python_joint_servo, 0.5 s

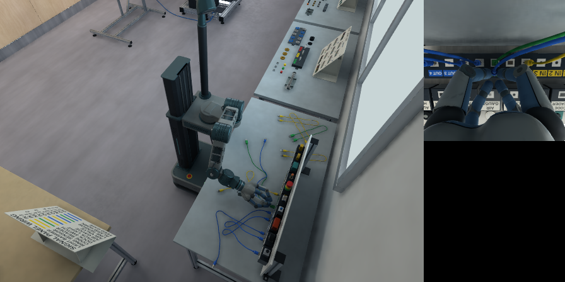R joints 8 75 67 86 -72 1 -106, 591 -416 96, 96 -2 -29, 22 70 68, 15, tips 0 -19 157, 20 0 157, 0 15 155, -17 0 155. Torso joints 579. Base. Camera 551 -1026 1385, -25 54 -81, 91 42 -1
arm.servo_j([0.144, 1.309, 1.162, 1.495, -1.250, 0.012, -1.852])
arm.gripper.move(0.015)
arm.move_thumb(0.000, -0.019, 0.157)
arm.move_index(0.020, 0.000, 0.157)
arm.move_middle(0.000, 0.015, 0.155)
arm.move_ring(-0.017, 0.000, 0.155)
torso.move(0.579)
base.move(0.000, 0.000, 0.000)

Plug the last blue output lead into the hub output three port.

arm.servo_j([0.156, 1.284, 1.197, 1.464, -1.263, -0.004, -1.857])
arm.gripper.move(0.013)
arm.move_thumb(0.000, -0.017, 0.156)
arm.move_index(0.017, 0.001, 0.156)
